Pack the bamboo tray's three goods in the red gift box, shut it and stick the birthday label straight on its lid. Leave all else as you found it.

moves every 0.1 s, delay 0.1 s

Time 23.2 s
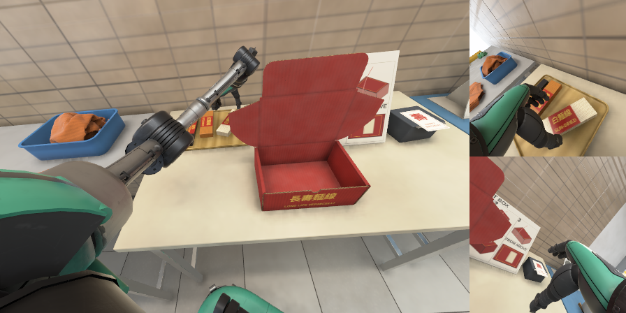C545 R619562313514577562517436575096t515488623i521606624m504606625r487607622l472604602e590594203 L484590411508598519592500462074t515498624i521409625m504408625r488408622l472407608e455555323 E528538

Le490484505
L500499500e491482504
Le492482504
Le493482503
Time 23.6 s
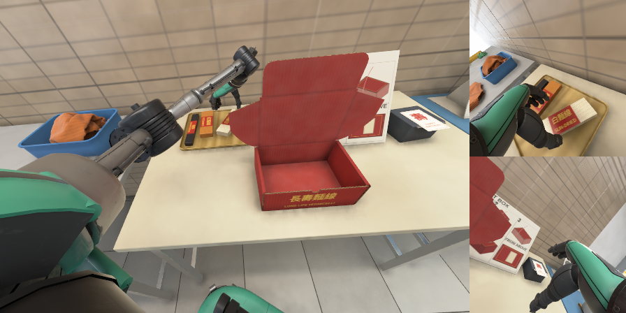C545 R619562313514577562517436575096t515488623i521606624m504606625r487607622l472604602e590594203 L484590411508598519592500462074t515498624i521409625m504408625r488408622l472407608e452548325 E528538

Le494482502
L499499500e496481502
Le497481502
Le498481502
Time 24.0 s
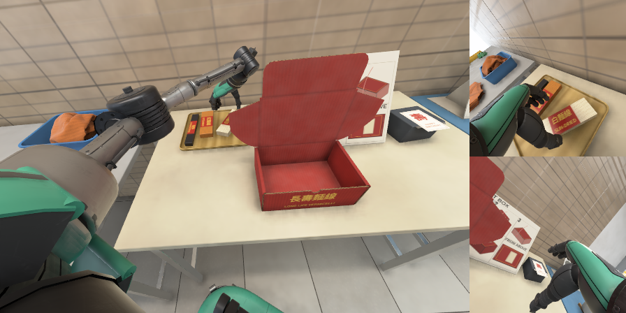C545 R619562313514577562517436575096t515488623i521606624m504606625r487607622l472604602e590594203 L484590411508598519592500462074t515498624i521409625m504408625r488408622l472407608e450541326 E528538

Le499481501
L499499500e501481501
Le502481500
L499499500
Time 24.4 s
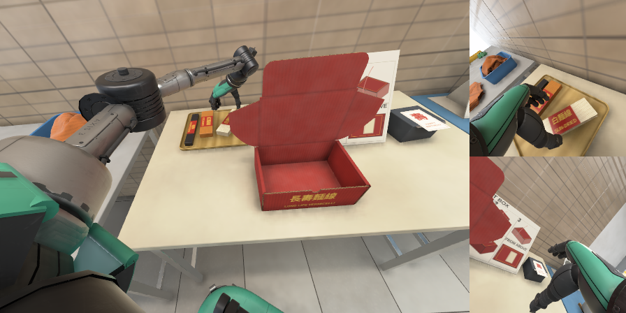C545 R619562313514577562517436575096t515488623i521606624m504606625r487607622l472604602e590594203 L484590411508598519592500462074t515498624i521409625m504408625r488408622l472407608e450533326 E528538

hold
hold
L499515498500499500500
L498530496500498500500
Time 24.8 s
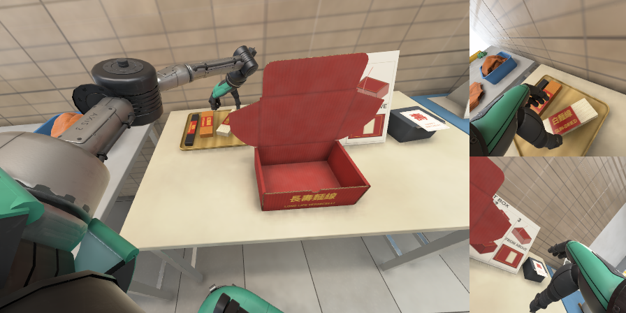C545 R619562313514577562517436575096t515488623i521606624m504606625r487607622l472604602e590594203 L484590411508598519592499462074t515498624i521409625m504408625r488408622l472407608e450533326 E528538

L498538496500498500500
L499534497500498500500e506513499
L500529498e507510499
L500523499
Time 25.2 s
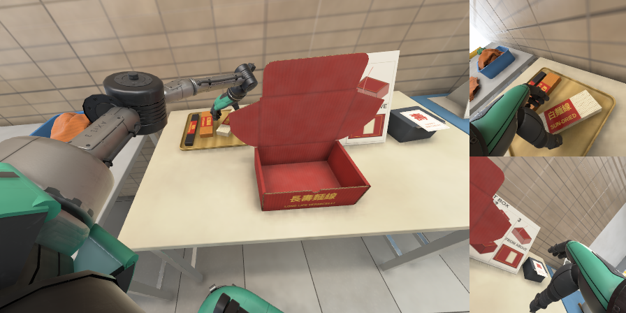C545 R619562313514577562517436575096t515488623i521606624m504606625r487607622l472604602e590594203 L483605410508598519594499465074t515498624i521409625m504408625r488408622l472407608e453539326 E528538

L500514500
hold
hold
hold
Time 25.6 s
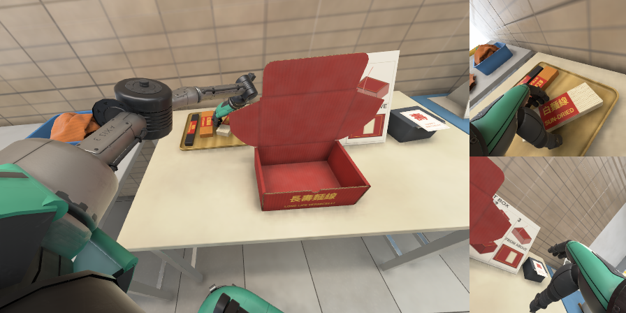C545 R619562313514577562517436575096t515488623i521606624m504606625r487607622l472604602e590594203 L483609410508598519594500465074t515498624i521409625m504408625r488408622l472407608e454541326 E528538

hold
Lt500497500i500503500m500503500r500503500l500503501
Lt500495500i500505500m500505500r500505500l500505501
Lt500495500i500505500m500505500r500505500
Lt500495500i500505500m500505500r500505500l500506500
Lt500495500i500505500m500505500r500505500l500506500
